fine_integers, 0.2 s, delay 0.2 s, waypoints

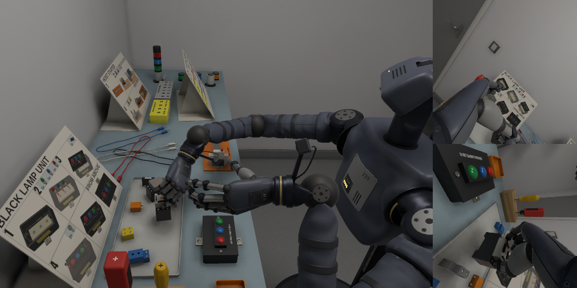R 668 -69 104, 66 8 -75, -12 99 0, 24, tips 15 19 124, 16 72 125, 6 43 70, -10 40 62, -21 39 56. L 533 112 348, 63 -76 -17, -76 -64 4, 96, tips 15 12 123, 21 -106 124, 4 -106 125, -13 -107 122, -28 -104 102. Base. Camera 566 624 753, -6 -84 -54, -100 4 5
66835,-6928,10377,-1485,24148,609,2374,1525,1902,12416,1639,7211,12504,646,4341,7009,-972,4005,6238,-2090,3948,5600,53340,11246,34832,18671,-8280,15439,9600,1505,1198,12309,2112,-10566,12424,395,-10619,12530,-1257,-10690,12154,-2809,-10440,10220,0,0,0

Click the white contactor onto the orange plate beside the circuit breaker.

63886,-13476,13977,1985,24114,-713,908,1902,5789,11006,2134,3456,10994,649,4342,6593,-969,4004,5846,-2090,3948,5400,53272,11203,34849,18676,-8283,15446,9600,1505,1196,12310,2112,-10563,12425,395,-10616,12531,-1257,-10692,12153,-2809,-10438,10221,-1,-1,4
